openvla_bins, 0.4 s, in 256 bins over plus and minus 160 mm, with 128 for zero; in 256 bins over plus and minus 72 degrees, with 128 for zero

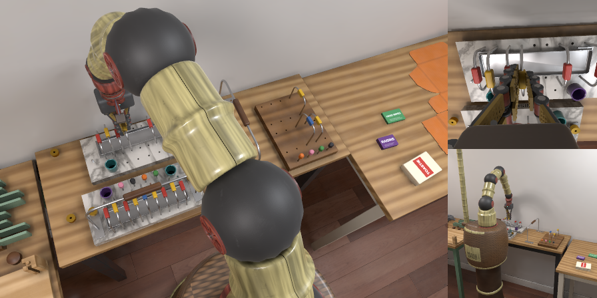R -310 -71 1023, -11 45 89, 91 -31 27, 11. Base. Camera 1005, 10 -45 -89

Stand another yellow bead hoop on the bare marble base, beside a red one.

127 130 132 128 128 128 49 128 128 128
